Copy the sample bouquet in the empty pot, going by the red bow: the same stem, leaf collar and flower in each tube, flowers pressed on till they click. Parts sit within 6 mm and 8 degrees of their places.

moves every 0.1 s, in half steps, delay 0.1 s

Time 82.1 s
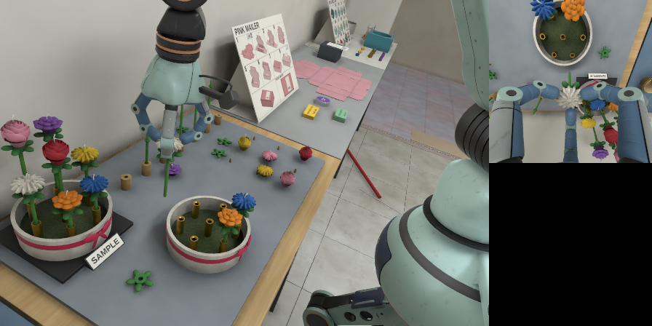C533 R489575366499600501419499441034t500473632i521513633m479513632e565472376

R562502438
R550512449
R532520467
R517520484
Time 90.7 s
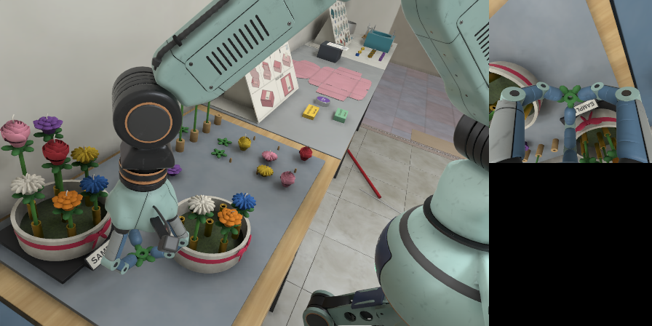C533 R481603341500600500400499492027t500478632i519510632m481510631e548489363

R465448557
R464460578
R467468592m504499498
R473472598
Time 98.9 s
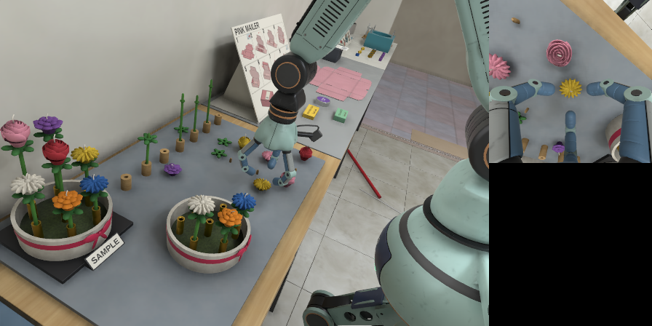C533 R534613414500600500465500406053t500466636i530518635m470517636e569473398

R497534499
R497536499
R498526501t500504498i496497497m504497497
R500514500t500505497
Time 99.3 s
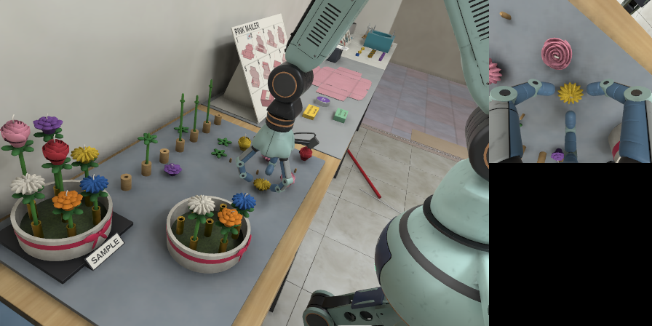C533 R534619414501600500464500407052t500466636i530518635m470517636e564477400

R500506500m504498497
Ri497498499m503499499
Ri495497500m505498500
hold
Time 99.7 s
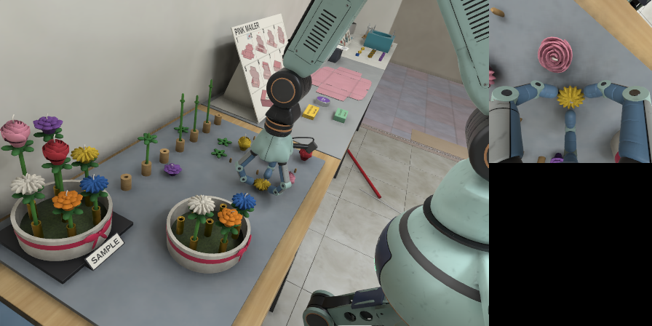C533 R534621414500600500464500407042t500471633i525514633m475515633e564478400

Rt500496501i496498500m504497500
Ri495497500m505497500
Rt500504499i497499498m502498498
Rt500508497i496498497m504498497
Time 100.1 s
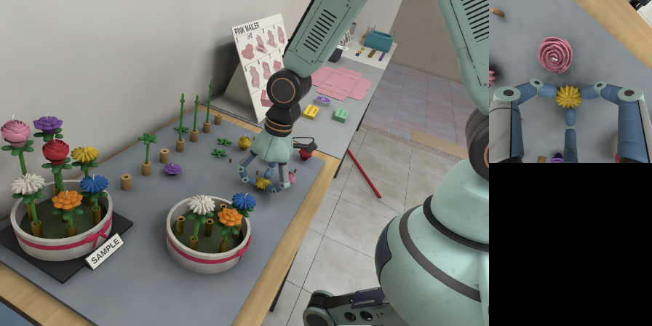C533 R534621414500600500464500407037t500468633i521512633m479512633e564478400

hold
Rt500506498i497498498m504497497
Ri497498499m505496497
Rt500506498i496498499m506495497
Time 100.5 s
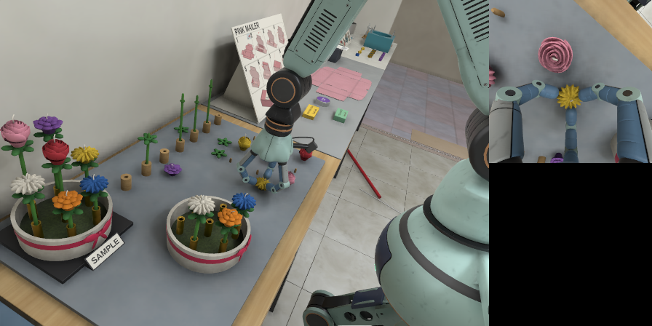C533 R534621414500600500464500407032t500472633i518511630m480513632e564478400

Rt500507497i496498499m506494496
Ri496498499m507494496
Rt500508496i496498499m508493495
R500496500t500509496i495497499
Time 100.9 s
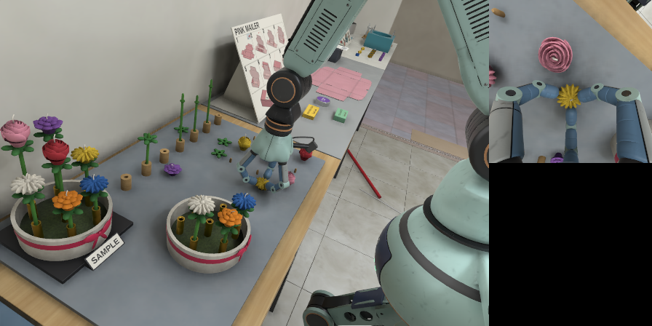C533 R534620414500600500464500407031t500472633i517510630m480513632e564478400

R499478498t500509495i495497498m509492494
R492462498t500506498i493497498m509494495
R472448499t500505499i493496497m506497498
R450442499t500498504i502501504m497503506
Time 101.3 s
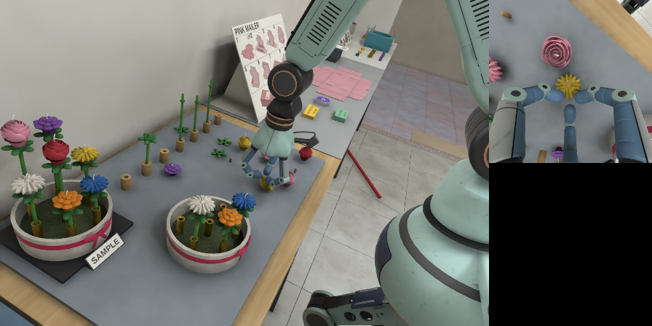C533 R532614414500600500464500407013t500482629i512507628m489505627e568474397

R440450498t500501503i501500504m499502506
R462476497t500502503i501500505m499501505
Rt500505501i498499502m502499502
R500500500t500505501i496498501m504498501
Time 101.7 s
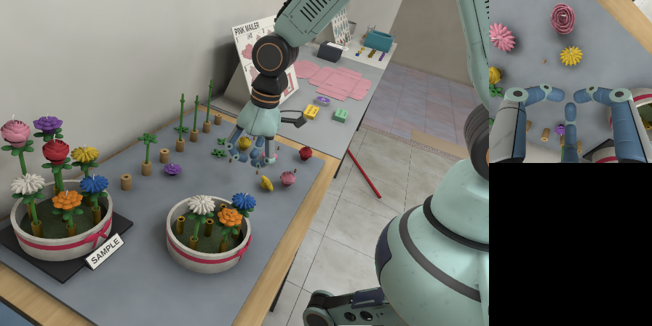C533 R523606413500600500464501407013t500484632i512507632m488507632e569472395

Rt500505500i496497500m504497500
Rt500505500i495497500m505497500
Rt500505500i495497500m505497500
Rt500505500i496498500m504497500
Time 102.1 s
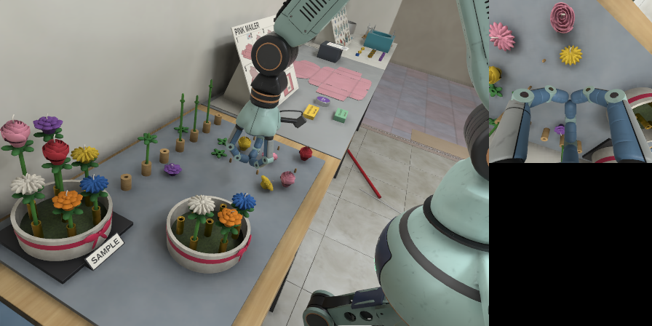C533 R523606413500600500464500407002t500490633i507504633m493504633e569472395

R502500499t500489500i511507499m489506499
R505502497500496500500t500478501i521513499m479512499
R512502496501494497500t500478502i522513502m478513502
R518500495500490496500t500484502
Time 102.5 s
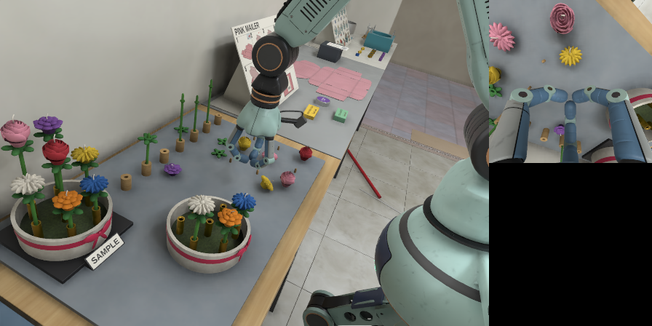C533 R524606413501600500466501406027t500477634i518511633m482510633e569472395

R523502492500486496500
R528504492502484495500
R529504491502482495500
R534504491502482495500
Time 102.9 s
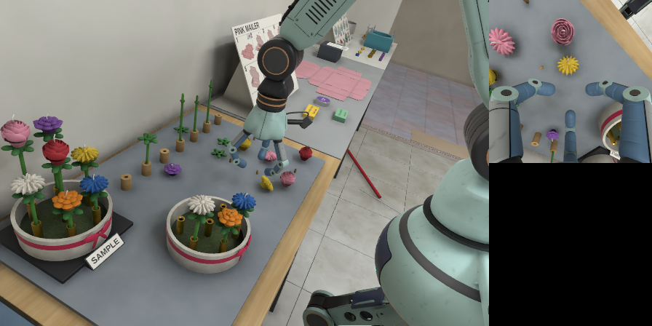C533 R529607412504600501476502403051t500466635i529517636m471517636e571471394

R534506491502482495500
R533508489501482493500
R529510491501484493500
R526512493500486496500
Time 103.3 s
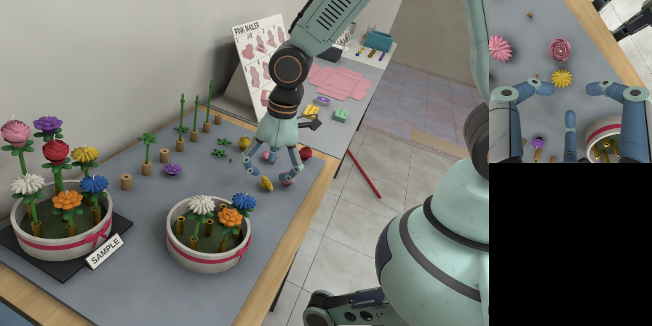C533 R537608410508600503490504401052t500466635i529517636m471517636e571470393

R521514493500488496500
R513516495500492496500
R507520496499496498500
R504524498500498500500
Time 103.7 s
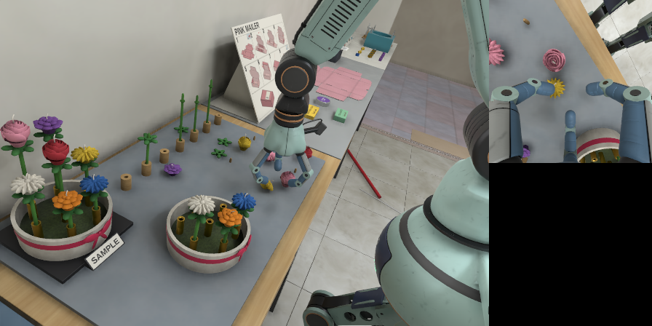C533 R541612408511599504498504400052t500466635i529517636m471517636e569472394

R503524501
R500524500
R500520500
R500514500
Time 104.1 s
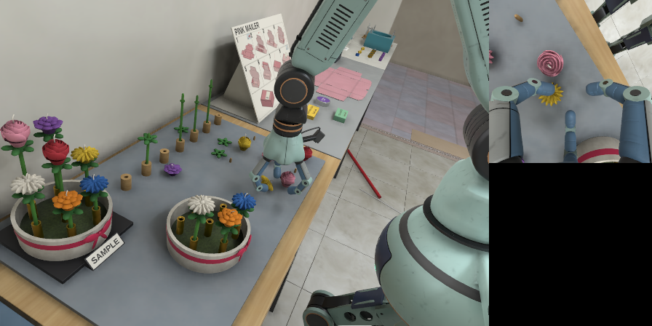C533 R541617408511599504498504400052t500466635i529517636m471517636e565475395

R497508499
R492504498
R489500497
R488500495
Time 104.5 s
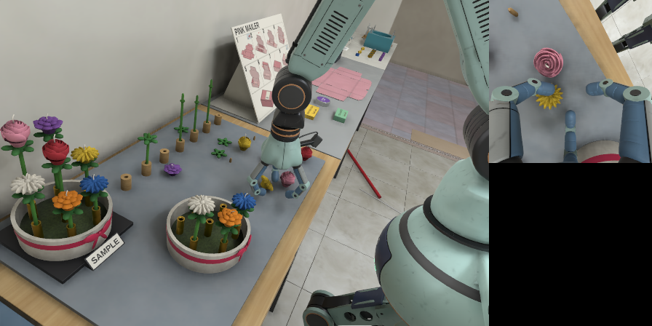C533 R540619408511599504498504400052t500466635i529517636m471517636e564476395

R488500495
R489500497t500501499
R489500497
R495498498t500500499
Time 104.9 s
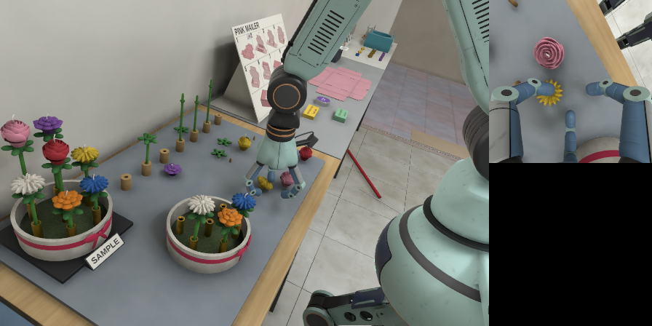C533 R538618407511599504498504400051t500467635i529517636m471517636e563477395

R500492500t500499501
R500486500
R498484501500504500500
R497484506500514504500
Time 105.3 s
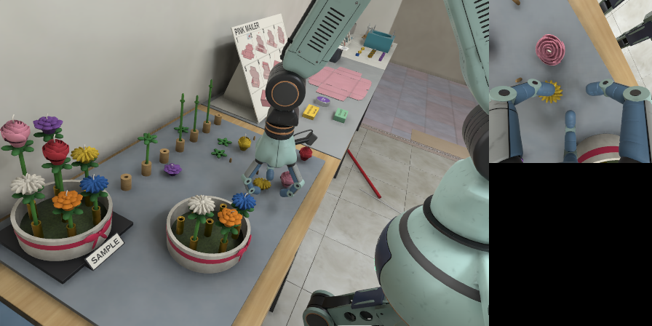C533 R537616407511599504498504400052t500466635i529517636m471517636e565475394

R496486514499522507500
R494488519499524507500
R489492522499524507500
R487496523499524507500
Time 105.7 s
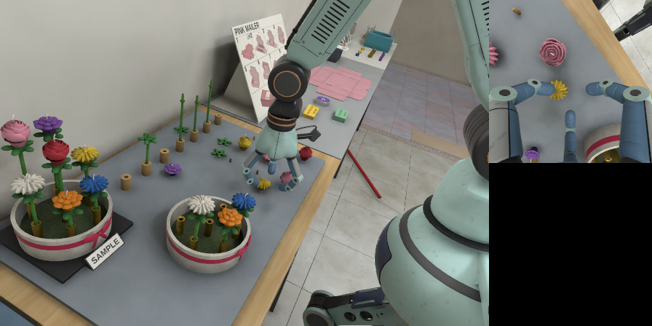C533 R536613410506600502482503402052t500466635i529517636m471517636e568473396

R491498521498524508500
R492498515498524508500
R497498511499520507500
hold
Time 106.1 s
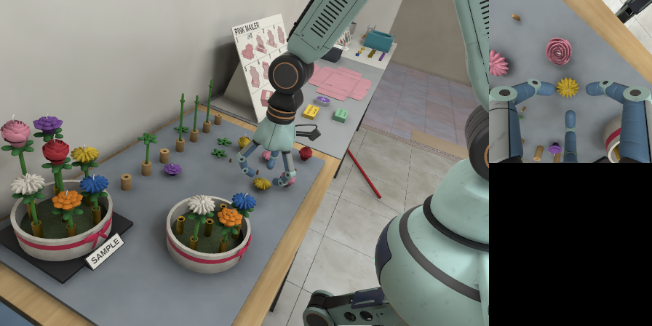C533 R534613414501600500464500407052t500466635i529517636m471517636e569473398

R498500501
R498500501500500500500
R500500500
R501510502
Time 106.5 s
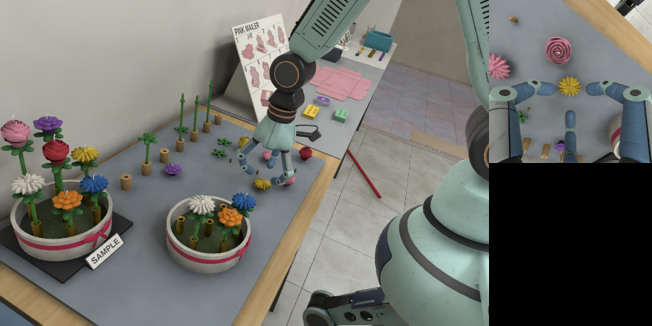C533 R533613414500600500462500408052t500466635i529517636m471517636e569473398

R503528501
R501536502
R501532502
R503522501t500505497i497498497m504498497
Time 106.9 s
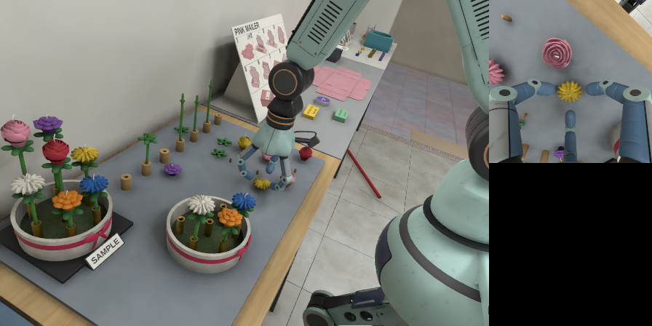C533 R534619414500600500462500407052t500466635i529517636m471517636e565477400

R500510500
R500504500i497498497
Ri497498499m503499499
Ri495497500m505497500
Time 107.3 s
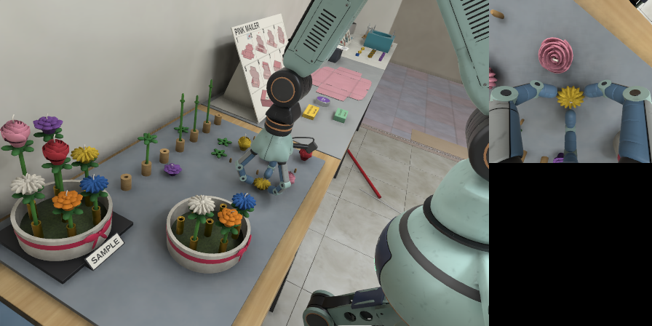C533 R534621415500600500462500407044t500470632i526515633m474515633e564478401

Rt500501500
Rt500496502i495497500m505497500
Ri495497500m505497500
Ri498499499m505497499
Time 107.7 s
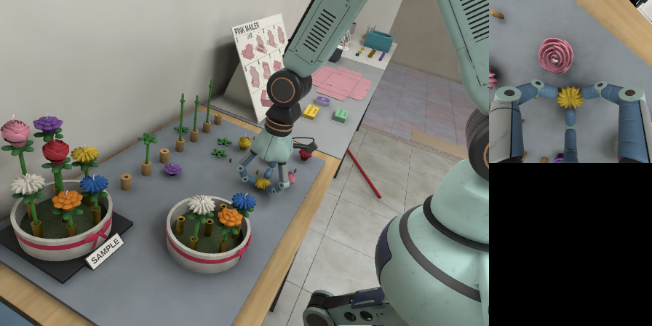C533 R534621415500600500462500407038t500469633i522512633m479512633e564478401

Rt500505498i497499498m503499498
Rt500508496i495498496m505498496
Rt500508497
hold
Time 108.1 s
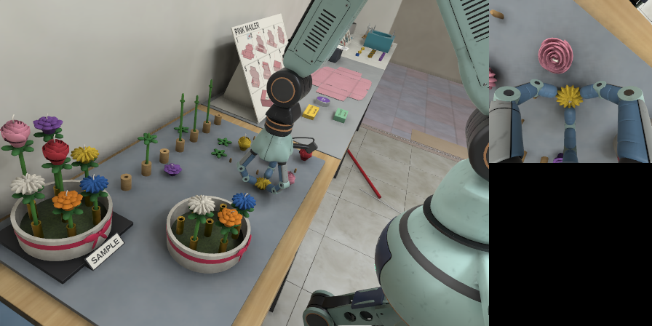C533 R534621415500600500462500407035t500471632i522512633m479511633e564478401

Rt500504499
hold
hold
hold
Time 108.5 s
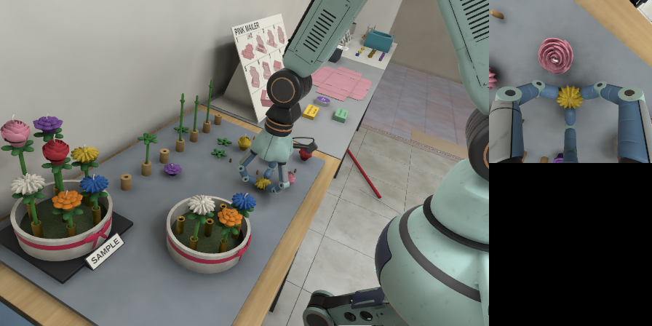C533 R534621415500600500462500407035t500472633i522512633m479511633e564478401

hold
hold
R500488500
R497472499
R486456499
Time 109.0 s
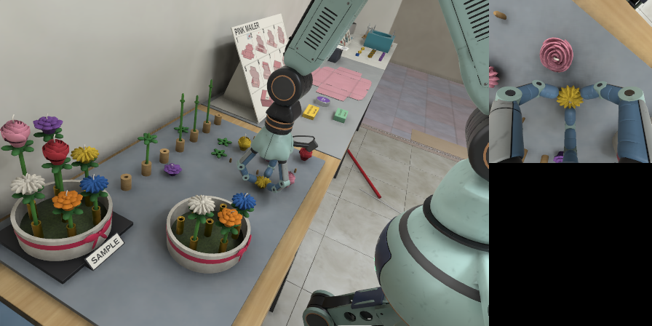C533 R534618414500600500462500407035t500472633i522512633m479511633e566476400

R467444497
R444442496
R425446495
R411450495
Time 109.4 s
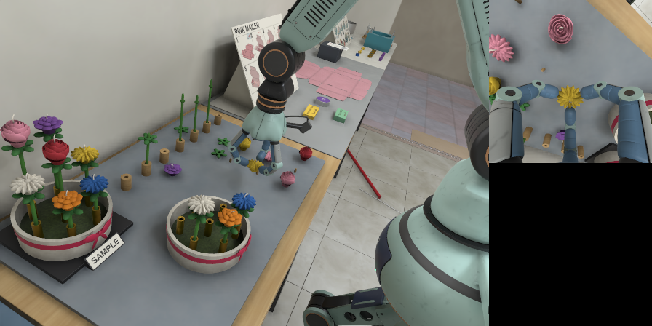C533 R522605414500600500462500408035t500472633i522512633m479511633e569472395

R409454494
R409458494
R405460496
R407462495
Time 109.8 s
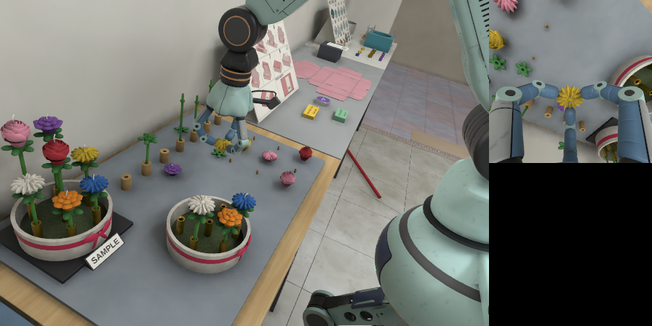C533 R502596412500600500462500408035t500472633i522512633m479511633e564476394

R404460494
R406464493498502501500
R406466493
R411472495
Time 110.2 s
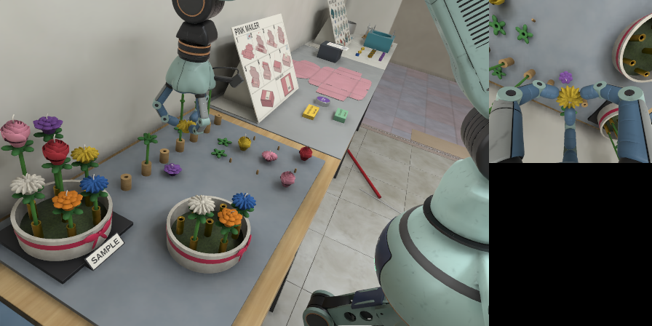C533 R481587411501600500461500408034t500473632i522512632m479511632e555484393

R423482496
R444494498
R465506498
R481508499501500502500
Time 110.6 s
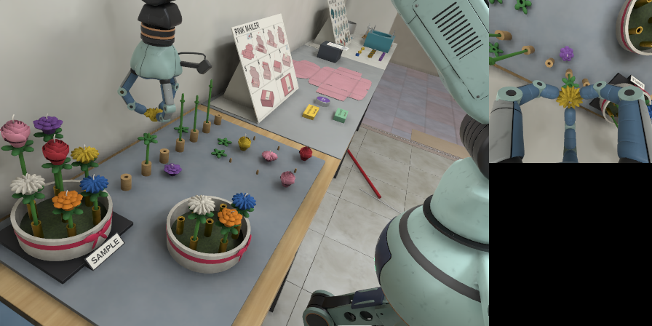C533 R468585410501600500461500408034t500473632i522511632m479511632e547492393

hold
R500502500
hold
hold
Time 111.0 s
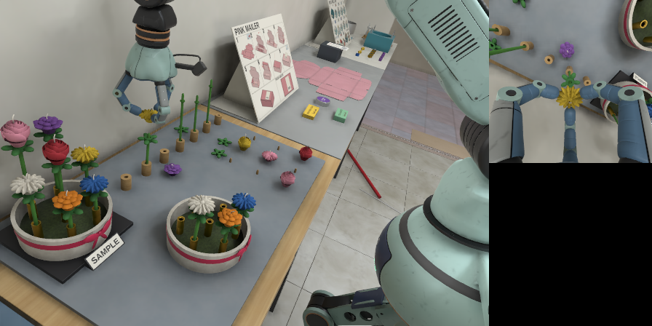C533 R467586410500600500461500408034t500473632i522511632m479511632e546493393

R500514500
R500536500
R500542500
R502532499
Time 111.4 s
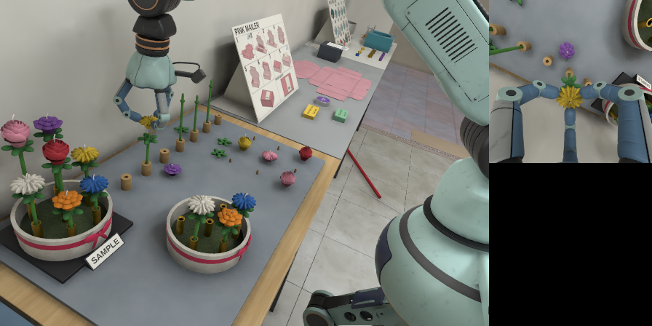C533 R467592410500600500461500408034t500473632i522511632m479511632e545495394

R500522500
R500518500i494499498
R500518500
R500518500
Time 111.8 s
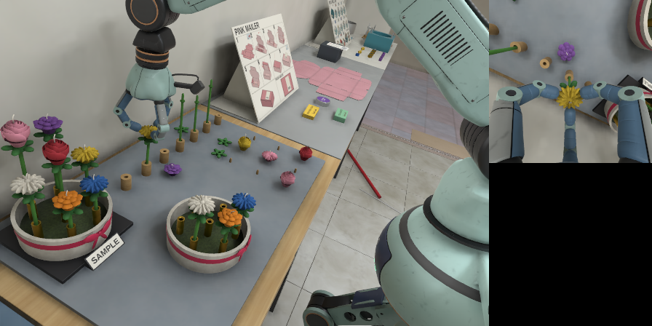C533 R467596410500600500461500408034t500473632i522512632m479511632e544496394

R502518499
hold
hold
R500512500
R500496500
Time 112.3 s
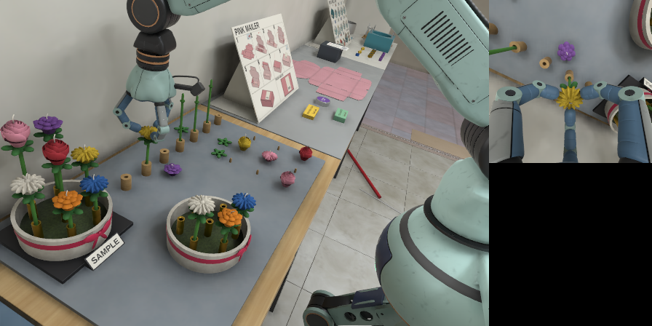C533 R467596410499600500461500408035t500473631i522512632m479512631e544496394

R500476500
R500454500
R504442498
R511448492500504500500
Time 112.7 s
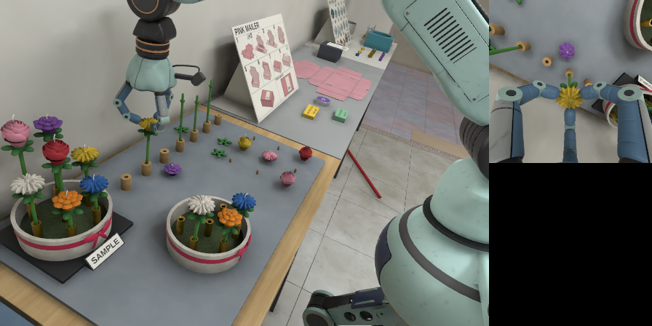C533 R468588410500600500461500408034t500473632i521512633m478511632e546493393

R523458483500508500500
R544464468500516500500
R564470455499522498500
R576474446499526498500
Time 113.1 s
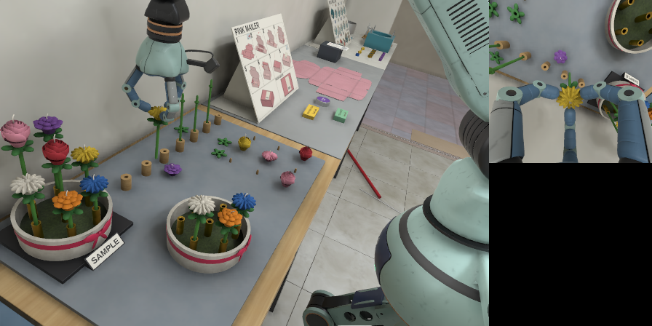C533 R477580403499600500451500413034t500473632i521512633m478511632e555482390

R580478442499528498500
R582482441499528498500
R580486442499528498500
R580490442499528498500
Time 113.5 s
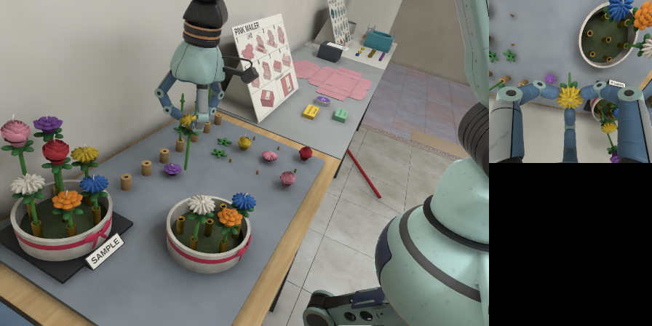C533 R495576390499600500433500426034t500473632i521512633m478511632e570470384

R578494443499526498500
R567502451499522498500
R554512460499518498500
R533520476499512498500
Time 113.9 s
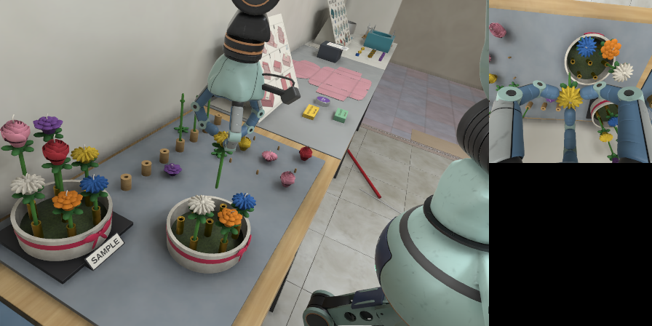C533 R510576380500600500421500438034t500473632i521512633m478511632e580464381

R518520488499506498500
R506512494
R502504499
hold
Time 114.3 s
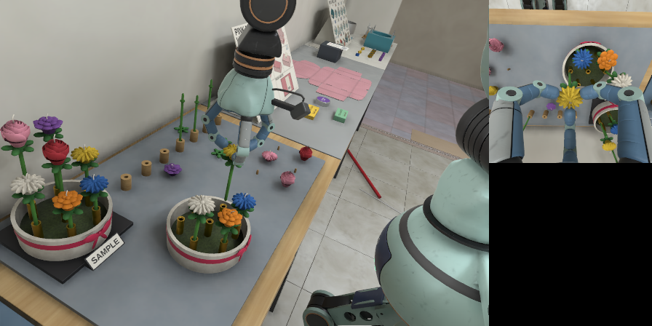C533 R512579378500600500420500441034t500473632i521512633m478511632e580464380

R500500500
hold
R499506498498500501500
R499510498
R498510501499502503500
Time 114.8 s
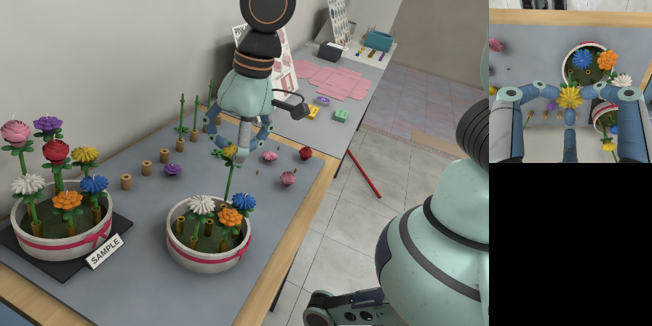C533 R512580378500600499420499441034t500473632i521512633m478511632e580464380

R498510501
R500512500
R500512500t500502499m507499498
R500510500
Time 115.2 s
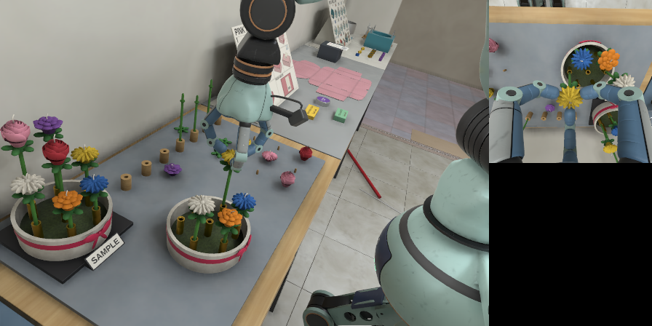C533 R512582378499600499419498441034t500473632i521512633m478511632e579464380

R500510500
R500512500
R501512502
R501512502
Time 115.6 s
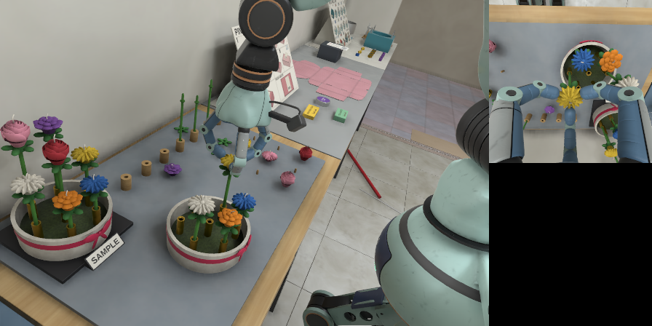C533 R512585378499600499419498441034t500473632i522512633m479511633e577465381

R501510502
R501510502
R501512502
R500512500
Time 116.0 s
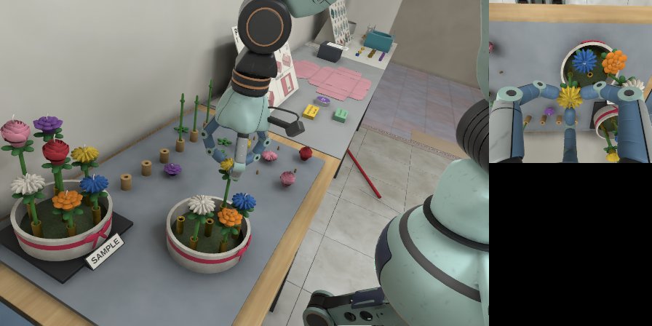C533 R512587378499600499419498441034t500473632i522512633m479511633e576466381

R500510500
R500510500
R500512500
R500510500t500501499m506499497
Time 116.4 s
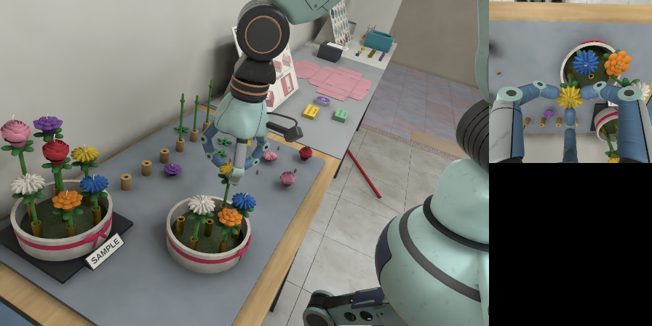C533 R512590378499600499419498441034t500473632i522512633m479511633e574467381

R501506502i498500499m502499499
Rt500499500i501500500m499500500
R500502500t500497500i503502500m497502500
Rt500494500i505503500m495503500
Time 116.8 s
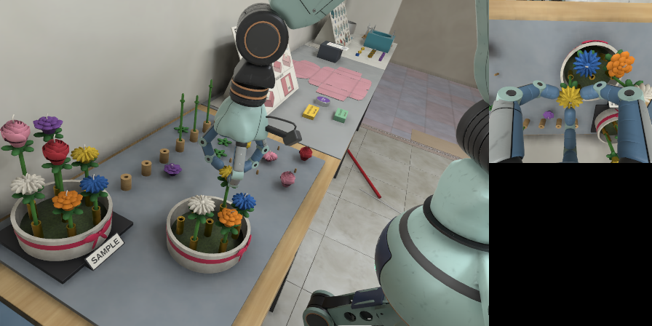C533 R512591378499600499419498441035t500473632i522512632m478511633e574467381

Rt500494501i508505501m492505501
Ri505503501
Rm497503501
Rt500500501
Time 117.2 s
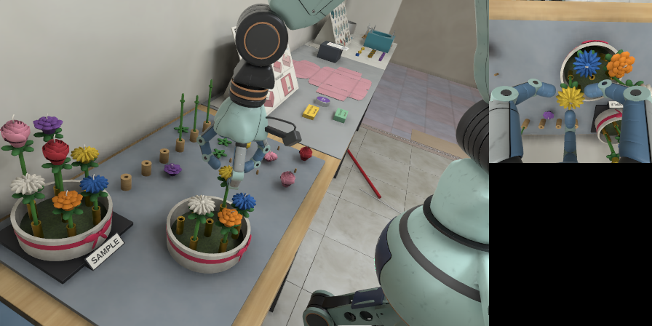C533 R512591378499600499419498441050t500467633i528516633m471516633e574467381

hold
hold
R500480504
R498460510500502500500
R498456526500506500500
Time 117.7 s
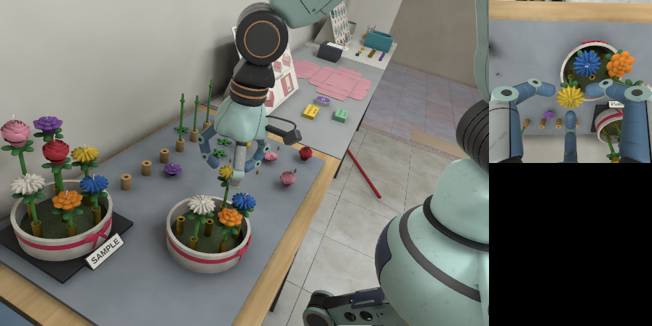C533 R512588379499600499419498441050t500467634i529516633m471517634e576466381

R497466545499510498500t500501499i499500500
R493488567499518498500t500503499i496498499m504497499
R491510586500522500500t500501499i499500500m501499499
R493528597502524499500t500503499i496498498m504497498
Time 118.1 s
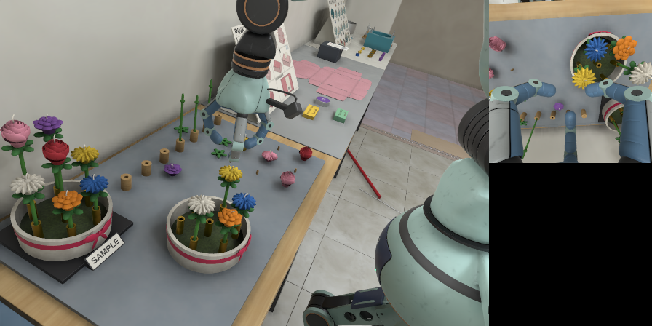C533 R511583391499600498413499450047t500469633i527515633m473516633e577466385

R491538598502524499500t500499500i501501500m499500500
R491546598502526499500m499501500
R492548595503526501500t500499500
R492550595503524501500i501500500
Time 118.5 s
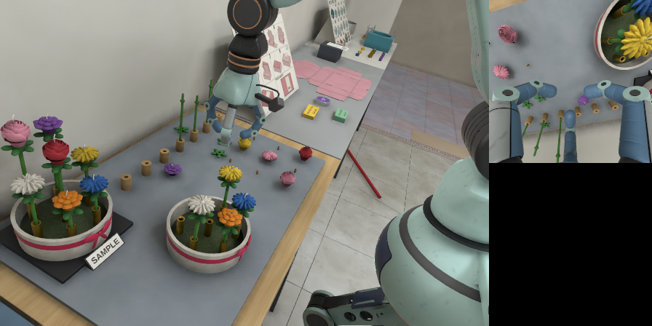C533 R509592412500600499405499468046t500468633i527516633m473515633e569472394

R492550592502524499500
R491554591502522499500
R492556588503522501500
R495554573503518501500
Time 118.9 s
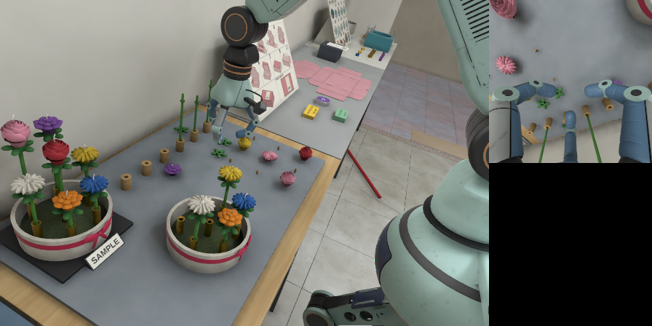C533 R507603433500600499401500485047t500469633i527516633m472516633e561482405

R495552555503514501500
R496542531501510502500
R499530516
R501516506
